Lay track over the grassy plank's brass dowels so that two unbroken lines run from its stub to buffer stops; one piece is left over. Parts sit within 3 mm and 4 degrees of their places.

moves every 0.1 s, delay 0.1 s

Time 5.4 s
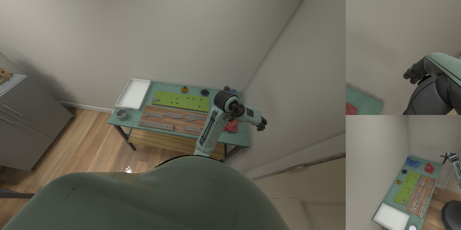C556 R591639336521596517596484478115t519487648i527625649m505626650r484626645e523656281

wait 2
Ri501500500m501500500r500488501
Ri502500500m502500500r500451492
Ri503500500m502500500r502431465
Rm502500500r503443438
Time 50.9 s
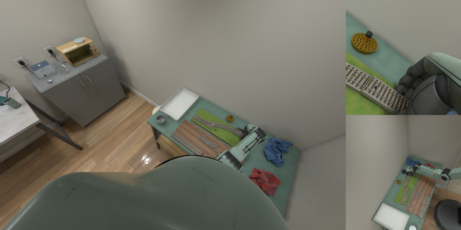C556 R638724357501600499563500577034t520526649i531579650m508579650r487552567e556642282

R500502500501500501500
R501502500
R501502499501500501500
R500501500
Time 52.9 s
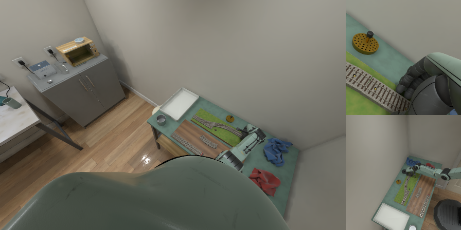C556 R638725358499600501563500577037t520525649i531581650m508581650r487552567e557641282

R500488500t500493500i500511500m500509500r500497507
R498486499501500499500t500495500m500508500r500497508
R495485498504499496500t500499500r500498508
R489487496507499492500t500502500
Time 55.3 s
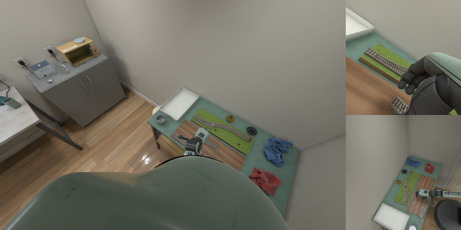C556 R544715349509598518564481575051t520521649i531592650m508591650r487548579e500664230

R461510488487498507500
R471511487490498505500
R481512488494498503500
R490510492
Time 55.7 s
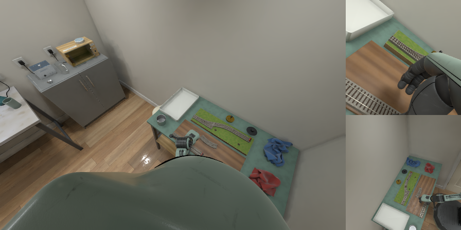C556 R528720342502600502563498577051t520521649i531592650m508591650r487548579e502664230

R496504497
hold
R500500501499500501500
hold
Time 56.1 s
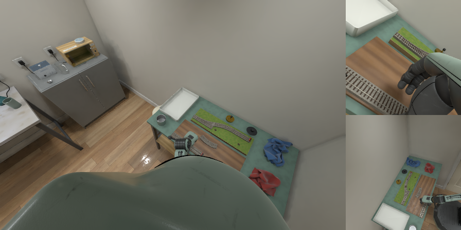C556 R526722341500600500563500578051t520521649i531592650m508591650r487548579e502664229

hold
R501507500
R501514500
R501516500
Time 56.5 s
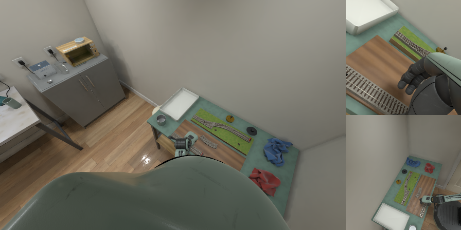C556 R527724341500600500563501578051t520521649i531592650m508591650r487548579e502664230

R500513500
R500510500
R500508500
hold
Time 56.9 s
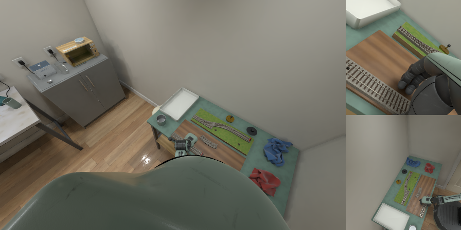C556 R527729341500600499563501578051t520521649i531592650m508591650r487548579e502664230

hold
Rt500502500i500497500m500498500
Rt500505500i500494500m500495500
Rt500505500m500495500
Rt500505500i500494500m500495500
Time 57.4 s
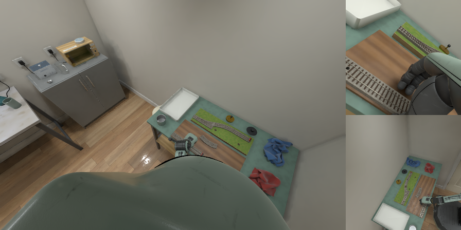C556 R527730342500600500563500578047t520523649i531589650m508589650r487548579e502664230

Rt500504500i500493500m500495500
Rt500505500i500493500m500495500
Rt500505500i500493500m500495500
Rt500501499i499497499m500499499
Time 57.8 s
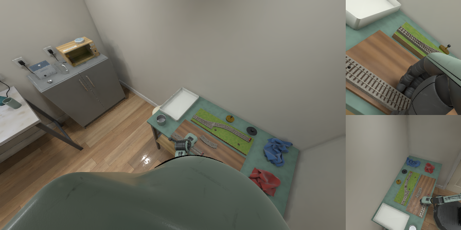C556 R527729342500600500563500578036t520528649i531583651m508583650r487548579e502664230

Rt500505499i499496499m500498499r500500499
Rt500509498i499495498m500497499r500500496
hold
Ri500494499r500500496
Rm500496499r500500497
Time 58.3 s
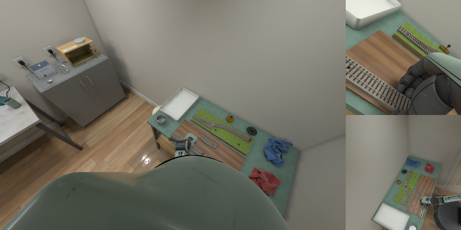C556 R527730342500600500563500578034t520529649i531582650m508582650r487548576e502664230

Rr500500497
Rr500501497
hold
R499499499r500501497
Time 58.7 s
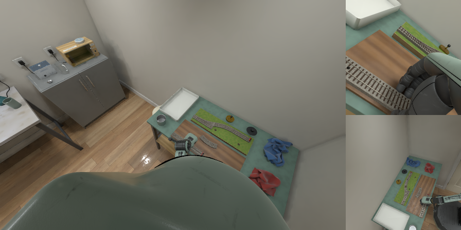C556 R527729342500600500563500578034t520529649i531581650m508582650r487549572e502664230

R499496499
R500491500500500500500i499495499r500501497
R501486500
R503480501
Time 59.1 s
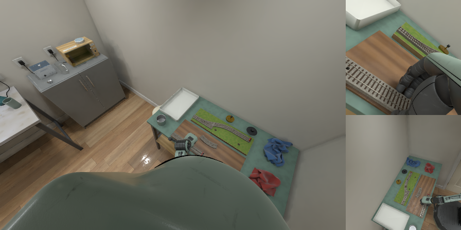C556 R527728341500600500563500578034t519529649i531581650m508582650r487550569e502664229

R507476502t502509499r500501499
R522478504
R538483505
R549489507
